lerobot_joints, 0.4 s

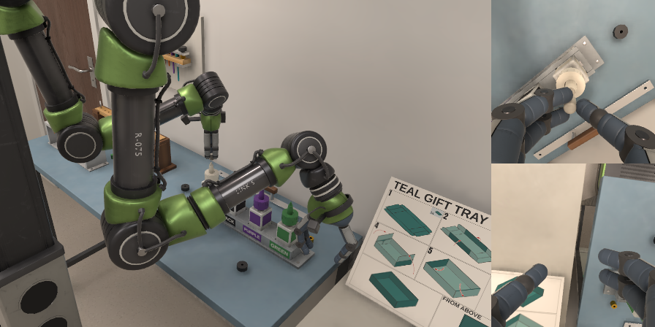R joints 23 -14 126 -32 -87 -130, 353 -399 202, 0 0 -100, -21 98 0, 51, tips 0 -35 146, 12 33 146, -12 34 146. L joints -27 6 105 -38 -96 -115, 494 87 198, 0 0 -100, 69 73 0, 4, tips 0 11 145, 12 -9 146, -12 -10 146. Torso joints 816. Base. Camera -266 -710 804, 65 57 -50, 67 -74 3
{"right_j1.pos": 22.9, "right_j2.pos": -13.8, "right_j3.pos": 125.7, "right_j4.pos": -31.8, "right_j5.pos": -86.9, "right_j6.pos": -130.5, "right_grip.pos": 41, "right_thumb_x.pos": 0.0, "right_thumb_y.pos": -35.1, "right_thumb_z.pos": 145.7, "right_index_x.pos": 11.5, "right_index_y.pos": 33.4, "right_index_z.pos": 146.0, "right_middle_x.pos": -11.5, "right_middle_y.pos": 33.6, "right_middle_z.pos": 146.2, "left_j1.pos": -26.9, "left_j2.pos": 5.6, "left_j3.pos": 104.8, "left_j4.pos": -38.2, "left_j5.pos": -95.6, "left_j6.pos": -115.4, "left_grip.pos": 3, "left_thumb_x.pos": 0.0, "left_thumb_y.pos": 11.1, "left_thumb_z.pos": 144.9, "left_index_x.pos": 11.5, "left_index_y.pos": -9.1, "left_index_z.pos": 146.0, "left_middle_x.pos": -11.5, "left_middle_y.pos": -10.4, "left_middle_z.pos": 146.0, "t1.pos": 815.8, "forward.pos": 0.0, "left.pos": 0.0, "turn_left.pos": 0.0}

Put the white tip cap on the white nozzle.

{"right_j1.pos": 22.9, "right_j2.pos": -13.8, "right_j3.pos": 125.6, "right_j4.pos": -31.8, "right_j5.pos": -86.9, "right_j6.pos": -130.5, "right_grip.pos": 41, "right_thumb_x.pos": 0.0, "right_thumb_y.pos": -35.4, "right_thumb_z.pos": 145.8, "right_index_x.pos": 11.5, "right_index_y.pos": 33.9, "right_index_z.pos": 146.1, "right_middle_x.pos": -11.5, "right_middle_y.pos": 34.1, "right_middle_z.pos": 146.3, "left_j1.pos": -26.9, "left_j2.pos": 5.6, "left_j3.pos": 104.5, "left_j4.pos": -38.0, "left_j5.pos": -95.2, "left_j6.pos": -115.2, "left_grip.pos": 1, "left_thumb_x.pos": 0.0, "left_thumb_y.pos": 10.0, "left_thumb_z.pos": 144.4, "left_index_x.pos": 11.5, "left_index_y.pos": -8.4, "left_index_z.pos": 145.3, "left_middle_x.pos": -11.5, "left_middle_y.pos": -9.6, "left_middle_z.pos": 145.1, "t1.pos": 815.8, "forward.pos": 0.1, "left.pos": 0.0, "turn_left.pos": 0.0}
